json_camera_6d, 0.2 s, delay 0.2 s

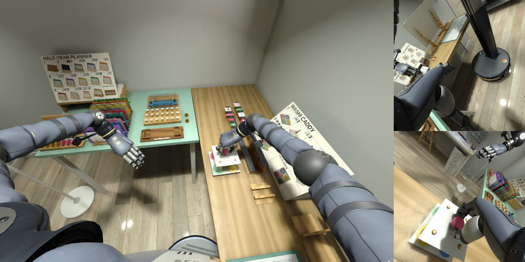R 151 108 793, 0 65 76, -99 12 -11, 27, tips 15 24 124, 24 66 126, 6 67 125, -10 40 61, -21 40 55. L -325 130 712, 0 64 77, -83 -43 36, 96, tips 15 34 108, 21 -127 110, 4 -128 111, -12 -128 107, -30 -123 86. Base. Head 12 50. Camera 799, 0 -64 -77
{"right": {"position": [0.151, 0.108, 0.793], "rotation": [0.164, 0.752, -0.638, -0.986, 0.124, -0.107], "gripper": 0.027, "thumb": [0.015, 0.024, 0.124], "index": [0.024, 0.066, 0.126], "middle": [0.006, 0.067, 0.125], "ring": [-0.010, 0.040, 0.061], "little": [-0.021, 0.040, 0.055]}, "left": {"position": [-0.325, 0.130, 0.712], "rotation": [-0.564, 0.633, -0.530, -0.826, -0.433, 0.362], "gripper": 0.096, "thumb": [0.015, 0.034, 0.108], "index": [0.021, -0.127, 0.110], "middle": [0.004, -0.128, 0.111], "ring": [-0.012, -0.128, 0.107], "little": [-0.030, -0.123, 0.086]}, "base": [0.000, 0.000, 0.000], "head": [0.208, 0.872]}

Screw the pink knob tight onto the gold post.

{"right": {"position": [0.152, 0.107, 0.795], "rotation": [-0.140, 0.754, -0.642, -0.990, -0.108, 0.089], "gripper": 0.011, "thumb": [0.017, 0.042, 0.120], "index": [0.023, 0.056, 0.122], "middle": [0.006, 0.057, 0.122], "ring": [-0.010, 0.041, 0.057], "little": [-0.021, 0.041, 0.052]}, "left": {"position": [-0.325, 0.130, 0.712], "rotation": [-0.564, 0.633, -0.530, -0.826, -0.433, 0.362], "gripper": 0.096, "thumb": [0.015, 0.034, 0.109], "index": [0.021, -0.127, 0.110], "middle": [0.004, -0.128, 0.111], "ring": [-0.012, -0.129, 0.107], "little": [-0.029, -0.123, 0.087]}, "base": [0.000, 0.000, 0.000], "head": [0.208, 0.872]}
